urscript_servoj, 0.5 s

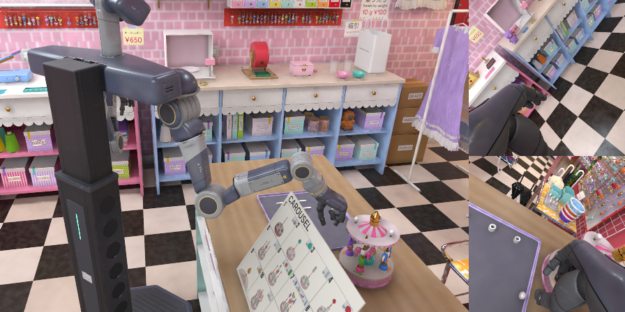R joints 91 29 -23 89 18 -79 -9, 259 -663 105, 1 0 -100, 56 -83 0, 13, tips 15 27 124, 15 67 125, 6 43 75, -10 40 66, -21 39 60. L joints 21 27 11 122 1 -112 -9, 410 368 218, 0 0 -100, -92 -39 1, 96, tips 15 12 123, 21 -106 124, 4 -106 125, -13 -107 122, -28 -104 102. Torso joints 616. Base. Camera -817 -964 858, 76 47 -44, 54 -84 3
servoj([1.5938, 0.5106, -0.4006, 1.5494, 0.3205, -1.3782, -0.1487]) # right
rq_move(220) # right
set_thumb([0.015, 0.027, 0.124]) # right
set_index([0.015, 0.067, 0.125]) # right
set_middle([0.006, 0.043, 0.075]) # right
set_ring([-0.010, 0.040, 0.066]) # right
set_little([-0.021, 0.039, 0.060]) # right
servoj([0.3639, 0.4706, 0.1932, 2.1337, 0.0128, -1.9623, -0.1518]) # left
rq_move(0) # left
set_thumb([0.015, 0.012, 0.123]) # left
set_index([0.021, -0.106, 0.124]) # left
set_middle([0.004, -0.106, 0.125]) # left
set_ring([-0.013, -0.107, 0.122]) # left
set_little([-0.028, -0.104, 0.102]) # left
set_torso([0.616])
set_base([0.000, 0.000, 0.0000])

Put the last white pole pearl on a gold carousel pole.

servoj([1.5532, 0.3897, -0.3056, 1.4615, 0.2955, -1.2102, -0.2829]) # right
rq_move(219) # right
set_thumb([0.014, 0.027, 0.125]) # right
set_index([0.015, 0.067, 0.126]) # right
set_ring([-0.010, 0.040, 0.067]) # right
servoj([0.3640, 0.4697, 0.1934, 2.1327, 0.0132, -1.9607, -0.1519]) # left
set_base([0.000, 0.000, 0.0003])
